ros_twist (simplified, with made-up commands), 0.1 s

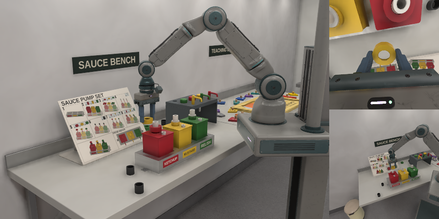R 605 20 176, 1 0 -100, 70 71 1, 50. Base. Camera 508 1374 564, 1 -97 -25, -100 -1 -1

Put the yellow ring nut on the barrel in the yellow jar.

twist: {linear: {x: -0.197, y: -0.024, z: 0.120}, angular: {x: 0.00, y: -0.01, z: 0.39}}
gripper: {position: 0.044}
cmd_vel: {linear: {x: 0.000, y: 0.000}, angular: {z: 0.00}}
